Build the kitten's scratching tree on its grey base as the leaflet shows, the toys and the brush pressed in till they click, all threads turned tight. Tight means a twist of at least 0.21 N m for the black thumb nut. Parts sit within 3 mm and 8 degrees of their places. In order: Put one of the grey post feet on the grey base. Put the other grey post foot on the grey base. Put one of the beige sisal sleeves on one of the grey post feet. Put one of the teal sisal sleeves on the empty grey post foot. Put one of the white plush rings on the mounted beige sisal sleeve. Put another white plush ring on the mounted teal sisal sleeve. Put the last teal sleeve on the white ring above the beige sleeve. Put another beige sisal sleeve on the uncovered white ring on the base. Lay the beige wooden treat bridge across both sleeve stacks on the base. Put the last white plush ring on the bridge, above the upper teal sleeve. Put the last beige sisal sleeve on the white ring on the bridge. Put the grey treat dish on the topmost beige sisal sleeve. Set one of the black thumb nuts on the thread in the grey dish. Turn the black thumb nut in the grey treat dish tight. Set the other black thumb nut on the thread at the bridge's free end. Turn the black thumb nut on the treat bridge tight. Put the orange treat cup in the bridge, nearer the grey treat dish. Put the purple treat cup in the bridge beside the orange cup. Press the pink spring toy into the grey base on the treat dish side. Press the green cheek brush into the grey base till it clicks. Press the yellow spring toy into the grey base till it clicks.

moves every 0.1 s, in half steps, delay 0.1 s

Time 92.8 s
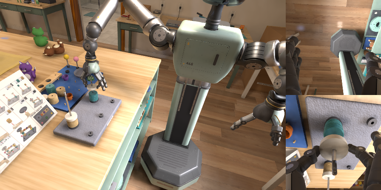C539 R437660463497597476599500489049t500467645i523578645m500533646r477578645e474547533 L621632364500600501405500531126t500576645i523426647m500426647r477426647e689543388

R503536505483500503500
R504524503
R504512503
hold
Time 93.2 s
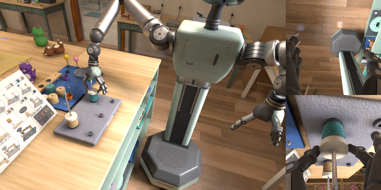C539 R438668463496593463599500489048t500467645i523578645m500533646r477578645e475552538 L621633364500600501405500531126t500576645i523426647m500426647r477426647e689543388

hold
R502500502
Rt500507499m500490499
Rt500502500m500497500
Rt500499500m500501500
hold
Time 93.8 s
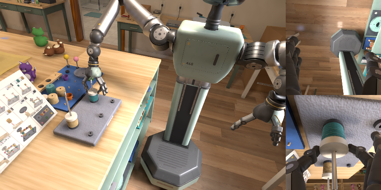C539 R438669464496593463599500489050t500466645i523578645m500534646r477578645e475552538 L621633364500600501405500531126t500576645i523426647m500426647r477426647e689543388

Rt500499500
Rt500499500m500501500
Rt500497500m500503500
Rt500493500i500508496m500505500r500508496
Rt500494500i500514492r500514492
Rt500496500i500517489m500502500r500516491
Ri500513491r500515490
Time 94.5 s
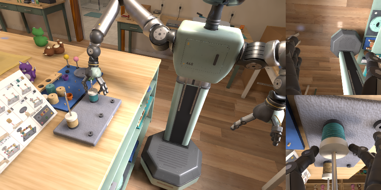C539 R438669464496593463599500489060t500461645i523584642m500539646r477584642e475552537 L621633364500600501405500531126t500576645i523426647m500426647r477426647e689543388

Ri500511492r500512491
Rr500506495
Ri500505496
Ri500504497r500504496
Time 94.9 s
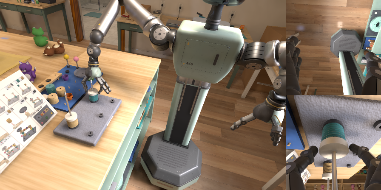C539 R438669464496593463599500489062t500460645i523599632m500539646r477599633e475552537 L621633364500600501405500531126t500576645i523426647m500426647r477426647e689543388

hold
R502494502r500503497
R503482507r500504496
R503468513502504500500r500504496
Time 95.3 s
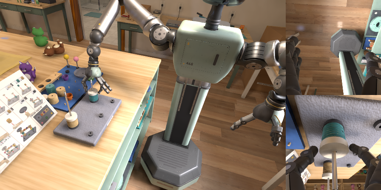C539 R438668464496593463599500489062t500460645i523603629m500539646r477599632e475552538 L621633364500600501405500531126t500576645i523426647m500426647r477426647e689543388

R499454533504512499500
R491444551504520499500
R484444564504528499500
R477448569507534497500
